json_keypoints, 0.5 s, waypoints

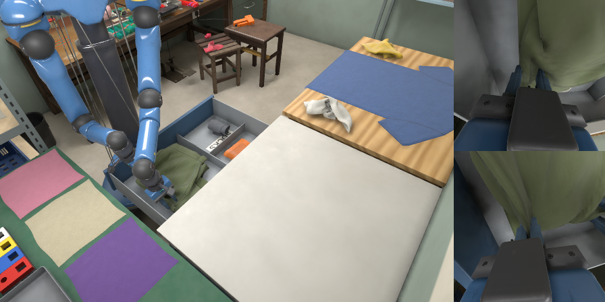R 469 -43 63, 13 23 -97, 93 31 20, 9. L 640 1 46, 9 24 -97, -26 94 21, 32. Base. Camera 1362 -109 1047, -61 32 -72, 50 87 -3
{"right": {"points": [453.5, -70.0, 178.3, 455.6, -47.3, 59.6, 482.8, -38.2, 65.5]}, "left": {"points": [629.0, -27.3, 161.9, 633.6, 25.6, 51.2, 647.0, -23.6, 40.5]}, "base": [0.0, 0.0, 0.000]}

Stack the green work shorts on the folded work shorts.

{"right": {"points": [454.1, -70.2, 178.0, 458.1, -46.8, 59.8, 480.8, -39.2, 64.6]}, "left": {"points": [627.6, -18.0, 160.0, 635.4, 19.9, 45.9, 640.6, 0.5, 41.7]}}
